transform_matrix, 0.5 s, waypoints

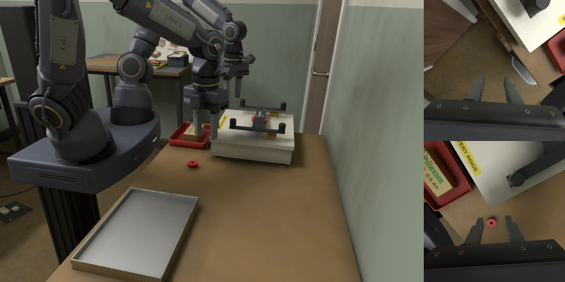R 400 -98 942, 0 0 -100, 91 -41 0, 42. L 411 258 943, 0 0 -100, -71 -70 0, 38. Base. Camera 572 -795 1254, -20 88 -43, 97 22 1
right matrix: 0.406 0.914 0.002 0.400 0.914 -0.406 -0.003 -0.098 -0.002 0.003 -1.000 0.942; gripper: 0.042
left matrix: 0.699 -0.715 0.001 0.411 -0.715 -0.699 -0.003 0.258 0.003 0.002 -1.000 0.943; gripper: 0.038
base: 0.000 0.000 0.000

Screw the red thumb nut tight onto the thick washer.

right matrix: 0.097 0.995 0.001 0.371 0.995 -0.097 0.001 -0.132 0.002 0.001 -1.000 0.888
left matrix: 0.699 -0.715 0.001 0.411 -0.715 -0.699 -0.002 0.258 0.002 0.001 -1.000 0.943
